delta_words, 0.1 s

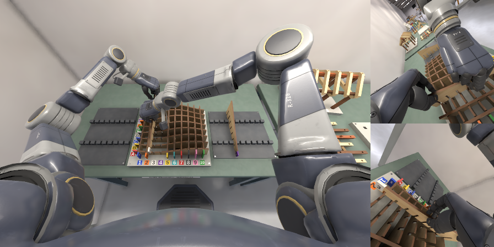R -164 507 348, -3 97 23, -100 -4 2, 1, tips 15 39 124, 24 54 125, 5 54 125, -11 43 56, -22 42 51. L -161 475 454, 1 100 -5, -100 1 1, 0, tips 15 -38 124, 16 -53 125, 6 -45 63, -10 -42 56, -22 -42 51. Base. Head 0 57. Camera 664, 0 84 54, 100 0 0

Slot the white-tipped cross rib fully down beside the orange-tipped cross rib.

R down 21 tipaway 0 close 1t503520492i498492497m501489493r500500500l501499501 L left 1 down 22 tipaway 0t503481493i504520491m500500500r500500500l501501500 B500500500
